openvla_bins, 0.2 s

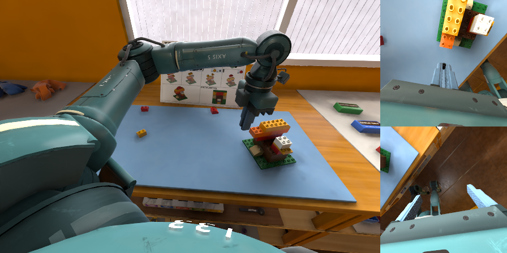R 454 98 60, 0 75 66, 79 40 -46, 110. L 167 -7 438, -1 75 66, 20 65 -74, 8. Base. Head 38 41. Camera 414, 0 -75 -66

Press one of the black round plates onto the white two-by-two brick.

128 128 128 128 128 128 255 169 135 112 128 127 127 1 128 128 128 128 128
